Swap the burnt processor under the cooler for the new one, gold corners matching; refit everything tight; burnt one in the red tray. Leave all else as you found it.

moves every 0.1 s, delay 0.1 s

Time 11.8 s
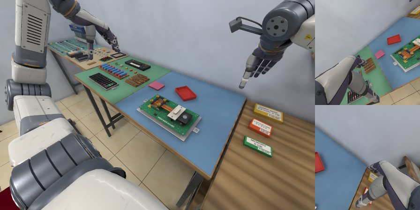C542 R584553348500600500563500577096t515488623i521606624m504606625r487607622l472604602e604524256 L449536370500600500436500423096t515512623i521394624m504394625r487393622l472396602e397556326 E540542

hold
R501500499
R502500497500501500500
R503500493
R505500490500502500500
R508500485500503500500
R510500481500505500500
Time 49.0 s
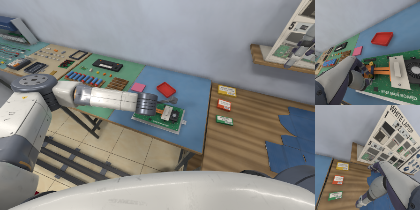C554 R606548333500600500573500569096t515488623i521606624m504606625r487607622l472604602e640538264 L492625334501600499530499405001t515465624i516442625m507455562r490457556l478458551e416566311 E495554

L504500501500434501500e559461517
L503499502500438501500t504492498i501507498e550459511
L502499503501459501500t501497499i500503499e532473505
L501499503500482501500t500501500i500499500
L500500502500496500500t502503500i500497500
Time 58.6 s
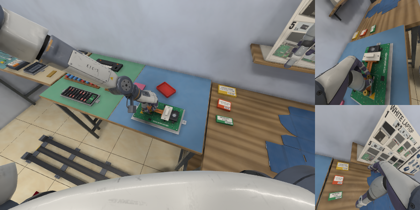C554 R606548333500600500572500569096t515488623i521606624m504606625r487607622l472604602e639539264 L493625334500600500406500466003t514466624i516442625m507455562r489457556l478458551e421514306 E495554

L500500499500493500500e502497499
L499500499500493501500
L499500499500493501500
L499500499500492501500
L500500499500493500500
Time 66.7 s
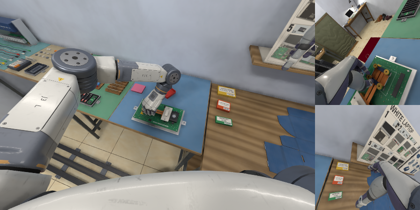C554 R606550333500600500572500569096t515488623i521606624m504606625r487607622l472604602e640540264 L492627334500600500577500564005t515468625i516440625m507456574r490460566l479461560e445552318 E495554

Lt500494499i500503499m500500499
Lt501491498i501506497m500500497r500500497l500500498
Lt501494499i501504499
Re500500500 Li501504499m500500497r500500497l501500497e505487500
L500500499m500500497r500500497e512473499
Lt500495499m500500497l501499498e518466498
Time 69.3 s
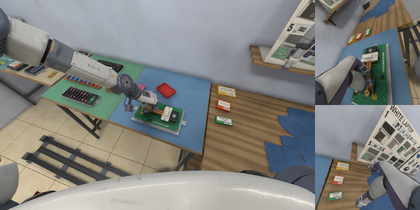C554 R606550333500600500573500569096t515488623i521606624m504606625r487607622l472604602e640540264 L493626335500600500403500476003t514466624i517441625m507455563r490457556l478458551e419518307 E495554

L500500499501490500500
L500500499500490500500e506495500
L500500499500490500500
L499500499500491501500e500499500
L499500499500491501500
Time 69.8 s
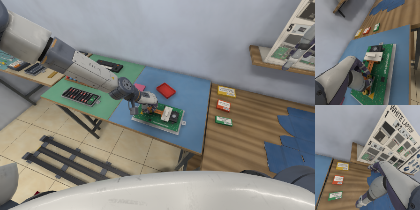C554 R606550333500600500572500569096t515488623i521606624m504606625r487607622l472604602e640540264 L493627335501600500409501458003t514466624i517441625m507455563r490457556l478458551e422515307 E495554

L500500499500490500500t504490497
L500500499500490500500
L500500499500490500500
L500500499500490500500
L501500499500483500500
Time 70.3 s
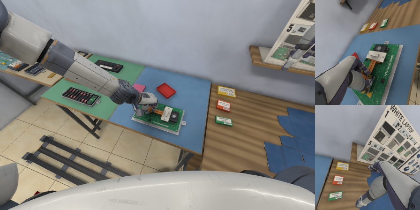C554 R606550333500600500572500569096t515488623i521606624m504606625r487607622l472604602e640540263 L492627334500600500418500443002t515466624i517441625m507455563r490457556l478458551e422515307 E495554

L501500499500466500500e503507504
L501500500500450500500e503519509
L501500499500441500500e504532514
L501500500500440500500e506547518
L501500499500439500500e515549518
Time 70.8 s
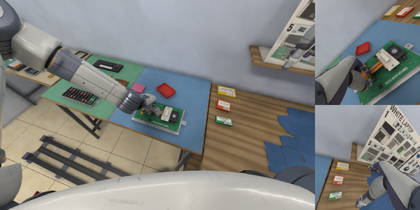C554 R606550333500600500572500569096t515488623i521606624m504606625r487607622l472604602e640540264 L493626335500600500466500406003t515466624i517441625m507455563r490457556l478458551e423521310 E495554

L500500500500437500500
L501500500500436500500e538530513
L501500500500435500500e539525510
L501500500500434500500
L501500500500436501500t502492498i500509497e528525504
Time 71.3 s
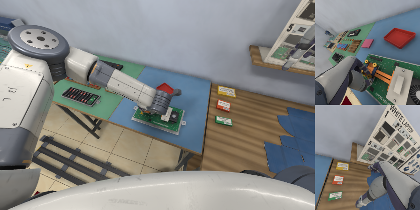C554 R606550333500600500573500569096t515488623i521606624m504606625r487607622l472604602e640540264 L492627334501600500565499424003t516466624i517441625m507455563r490457556l478458551e435540317 E495554

L501500500500454501500t501497499i500504499
L501500501500478501500t500501500i501499500
Lt500503500i501497500
Lt500503500i500497500
hold
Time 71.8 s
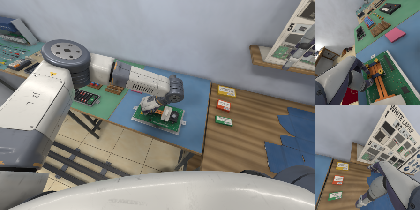C554 R606550333500600500572500569096t515488623i521606624m504606625r487607622l472604602e640540264 L492626334500600500597500478005t516468624i517439626m507455563r490457556l478458551e443546318 E495554

Li499497500m500501504r500501502l500501501
Lt499501500m500501507r500501504l500500503
Lr500503505l500501504
Li499500500r500501506l501503504
Lm499500502r500500504l501502505
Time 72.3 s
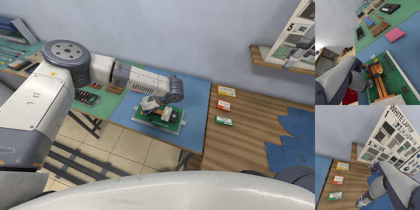C554 R606550333500600500572500569096t515488623i521606624m504606625r487607622l472604602e640540264 L492626334500600500597500477009t516470624i516435626m507457569r490459560l478459554e443546318 E495554

Lm499500502r500499503
Lm500500502r500500502
Lm500500502
L500500500500509500500m500500502r500501501l500500501
L500500500500532499500m500500502
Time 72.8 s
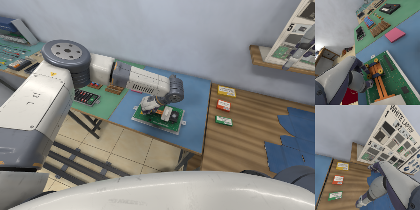C554 R606550333500600500572500569096t515488623i521606624m504606625r487607622l472604602e640540264 L492626334500600500597500477009t515471624i515435626m506457572r490459565l478461559e443546318 E495554

L500500500500553499500e480478497
L499500499500563500500e466485496
L499499499501565500500l501500500e460481493
L500500500500565500500
L500500500500565500500e455476485
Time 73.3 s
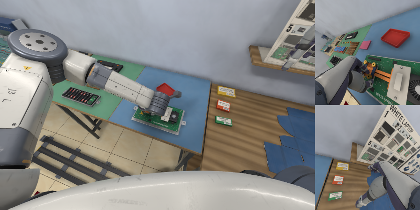C554 R606550333500600500572500569096t515488623i521606624m504606625r487607622l472604602e640540264 L492627334500600500540500408009t515471624i515435626m507457574r490460566l479461560e432540316 E495554

L500500500500566500500e453478482
L500499499500565499500e457478480
L500499500500563499500e472476483
L499500500500556499500
L499499502500538499500
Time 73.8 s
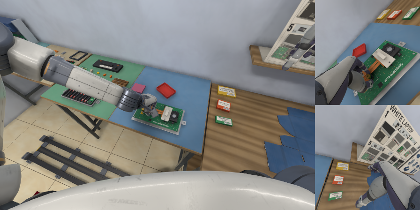C554 R606550333500600500572500569096t515488623i521606624m504606625r487607622l472604602e640540264 L493627334499600500437499422009t515471624i515435626m507457574r490460566l479461560e413528308 E495554

L500499502500520499500
L501499501500511499500
L500500501500508500500
L499500501500508500500
L500500500500508500500
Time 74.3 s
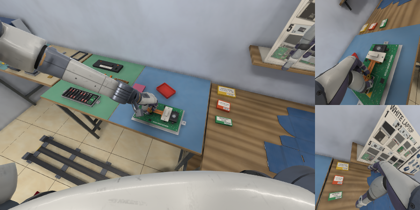C554 R606550333500600500573500569096t515488623i521606624m504606625r487607622l472604602e640540264 L492626334500600500415500447009t515471624i515435626m507457574r490460566l479461560e415521307 E495554

L501500500500508500500
L501500500500508500500
L500500500500508500500
L500500500500508500500
L500500501500508500500
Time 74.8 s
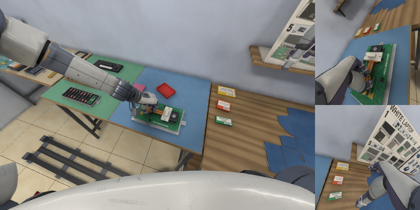C554 R606550333500600500573500569096t515488623i521606624m504606625r487607622l472604602e640540264 L493626334500600500409500459009t515471624i515435626m507457574r490460566l479461560e419517307 E495554

L501500501500508499500
L500500500500508500500e503499500
L499500500500508500500
L498500499500509501500
L499500500500519501500e499505502
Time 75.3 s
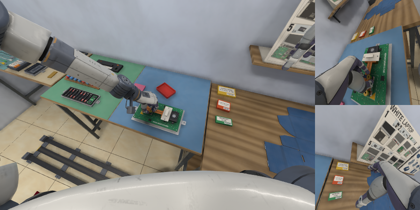C554 R606550333500600500572500569096t515488623i521606624m504606625r487607622l472604602e640540264 L493626334500600500404501472009t515471624i515435626m507457574r490460566l479461560e422515307 E495554

L501501500500538500500
L501501500500556500500e500529512
L500500500500565500500e498544515
L498500500500565501500e501554516
L498501500500565501500e511559516
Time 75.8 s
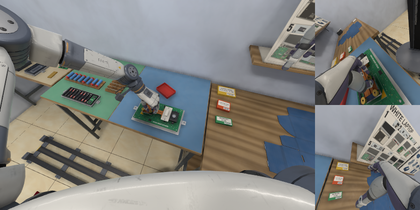C554 R606550333500600500572500569096t515488623i521606624m504606625r487607622l472604602e640540264 L493626334501600501412500548009t515471624i515435626m507457574r490460566l479461560e421525311 E495554

L498501500500565501500e525553515
L500501500499565501500
L501500500499566501500
L502499499500567501500
L501499498500566500500e537506503
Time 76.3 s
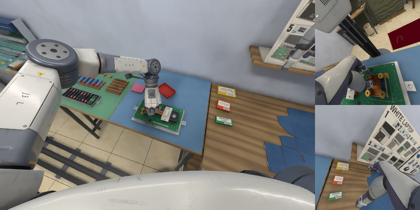C554 R606550333500600500573500569096t515488623i521606624m504606625r487607622l472604602e640540263 L492627334500600500504500600009t515471624i515435626m507457574r490460566l479461560e435546317 E495554

L501499498499566500500e523519502
Re500500500 L501500499499555501500t500496500i501506500e510526500
L501500500500532501500
Lt500496500i501506500
Lt499502500i500506500
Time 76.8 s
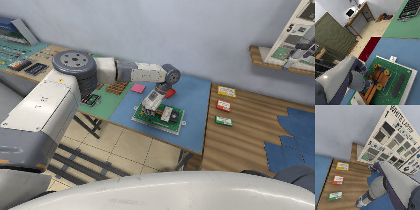C554 R606550333500600500572500569096t515488623i521606624m504606625r487607622l472604602e640540264 L492627334500600500576500564005t515469624i516440626m507457574r490460566l479461560e445553318 E495554

Lt500499499i500503499
Lt500493498i501506497m500500499r500500499l500500499
Lt501488497i502509496m500500497r500500497l500500497
Lt501488497i502510496l501500497
Lm500500497r500500497e501495500
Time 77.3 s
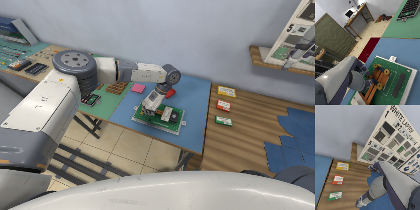C554 R606550333500600500573500569096t515488623i521606624m504606625r487607622l472604602e640540264 L492627334500600500577500564003t515468624i516442625m507457572r490460564l479461558e445553318 E495554

Re500502501 Lm500500497r500500497l501499497e507482500
Re500498499 Lm500500497e514472499
Lm500500497r500500497l500500498e517464497
Lm500500497r500499497l500500498e520467496
L501499499e522468494
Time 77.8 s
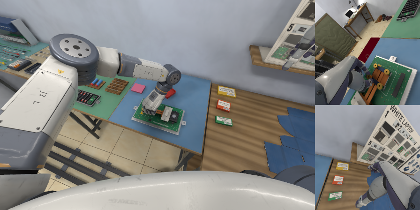C554 R606550333500600500573500569096t515488623i521606624m504606625r487607622l472604602e640539263 L492626334500600500577500564003t515468624i517442625m507456568r490460560l479460554e449543318 E495554

Lm500500497r500499498l500499498e524470492
Le526473491
L501499500500485499500e505492498
L501499500500461499500m500499498r499499499l500499499e470522508
L499500500500441499500e448534511
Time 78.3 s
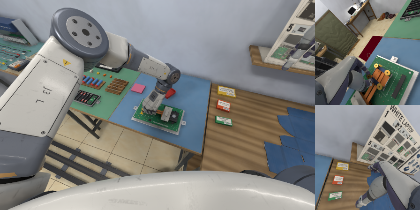C554 R605550333500600500573500569096t515488623i521606624m504606625r487607622l472604602e639540264 L492627334500600501568500573003t516467624i517441625m507456564r490459557l479459552e459531315 E495554

L498500500500434500500
L499500500500434500500t500492498i501509497r500498499
L500500499500435500500t502491498i501511497
L499500500500435499500
L499500500500434499500t502490497e448484487
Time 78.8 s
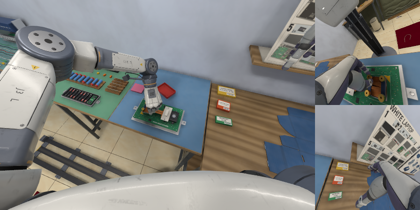C554 R606550333500600500572500569096t515488623i521606624m504606625r487607622l472604602e639540263 L493626334499600501466499594003t515468624i516442625m507455563r490457556l478458551e435539317 E495554

L499500500500434499500
L499500500500434499500
L500500500500434499500
L500500499500435499500
L499500499500448500500
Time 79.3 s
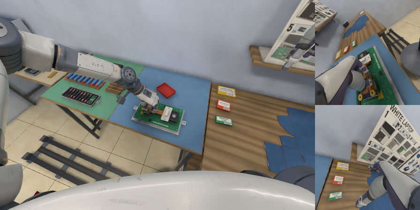C554 R606550333500600500572500569096t515488623i521606624m504606625r487607622l472604602e640540263 L493626334500600500401500511003t515467624i516442626m507455563r490457556l478458551e416528310 E495554

L499500499501468500500
L499500500501484500500
L499500500501491500500
L500500500500492500500t503494498i501508497
L500500499500492500500t502495499i501507498m500500501r500501501l500500501
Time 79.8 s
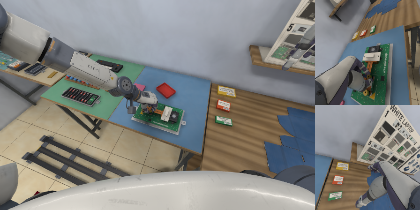C554 R606550333500600500572500569096t515488623i521606624m504606625r487607622l472604602e640540263 L493626334500600500406500466003t515467624i516441626m507455563r490457556l478458551e421516307 E495554

L500500499500491500500i501508497e501498499
L499500499500491500500t501497499i501505498m500500502r500501501
L499500499500491501500m500500502r500500501l501501501
L499500499500491501500m500500502r500500502l501501502
L500500500500491500500t502496499i501508498
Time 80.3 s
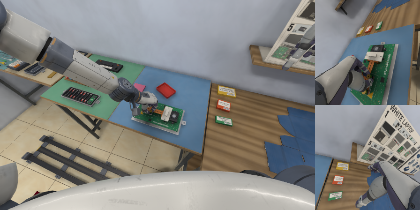C554 R606550333500600500572500569096t515488623i521606624m504606625r487607622l472604602e640539263 L493626334500600500412500453004t515467624i516440625m507456565r490458557l478459552e422514306 E495554

L500500500500490500500t502495499i501509498
L499500500500491500500t501494499m500500499r500500499l500499499
L499500499500491500500i501509497r500500498l500499498e499501501
L500500500500487500500t501493498i501510496m500499498r500499498
L500500500500470500500t501492498i502512496e497510504
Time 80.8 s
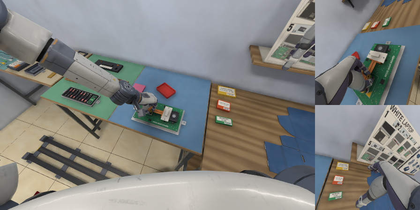C554 R606550333500600500573500569096t515488623i521606624m504606625r487607622l472604602e639540263 L492626334500600500421500439003t516467624i516441626m507456564r490458557l478459552e423514307 E495554

L500500500500453500500t502491497r500499499
L500500499500442500500e501531513
L500500500500440500500l500500499e504546517
L499500500500440500500e509553518
L499500500500438500500
